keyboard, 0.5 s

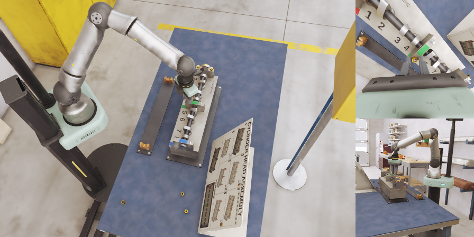R -42 1165 783, 0 100 0, 55 0 -84, 21. Base. Camera 1347, -6 86 51, 100 7 0

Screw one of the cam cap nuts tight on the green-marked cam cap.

> q30
